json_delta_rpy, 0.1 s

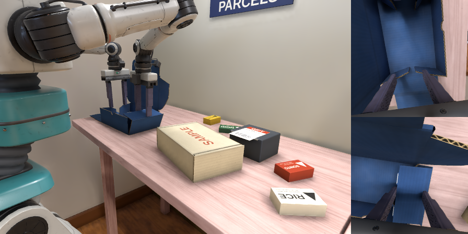R 462 -84 884, 2 5 -100, -21 -98 -5, 65. L 509 127 883, 2 0 -100, -98 20 -2, 66. Base. Camera -207 -701 1110, 80 54 -27, 56 -83 1

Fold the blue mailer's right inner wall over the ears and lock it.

{"right": {"position": {"x": -1.1, "y": -4.6, "z": -8.7}, "rotation": {"roll": -1.6, "pitch": 0.3, "yaw": 0.0}}, "left": {"grip": 0.52}}
